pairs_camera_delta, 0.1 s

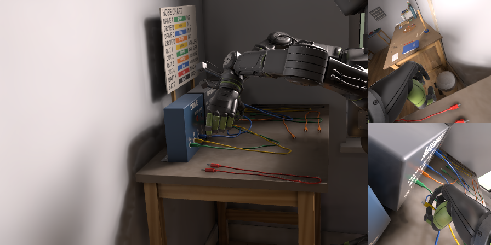R 165 18 1694, -8 97 25, 30 -22 93, 0, tips 18 36 106, 20 57 108, 7 45 63, -10 43 56, -22 42 51. L 79 37 1266, -15 93 33, 31 -27 91, 9, tips 17 -30 107, 18 -64 108, 6 -43 74, -10 -40 66, -21 -40 60. Base. Camera 504, -7 -96 -26

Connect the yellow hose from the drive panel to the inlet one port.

R: position x=-22 y=-1 z=+7 rotation rx=+0.2 ry=+0.3 rz=+0.7 grip=+1 thumb thumb_x=+2 thumb_y=+14 thumb_z=-8 index index_x=+1 index_y=-14 index_z=-9 middle middle_x=+0 middle_y=+0 middle_z=+0 ring ring_x=+0 ring_y=+0 ring_z=+0 little little_x=+0 little_y=+0 little_z=+0 | L: position x=+0 y=+0 z=+0 grip=+1 thumb thumb_x=+0 thumb_y=+0 thumb_z=+0 index index_x=+0 index_y=+0 index_z=+0 middle middle_x=+0 middle_y=+0 middle_z=+0 ring ring_x=+0 ring_y=+0 ring_z=+0 little little_x=+0 little_y=+0 little_z=+0 | base forward=+0 left=+0 turn_left=+0.0
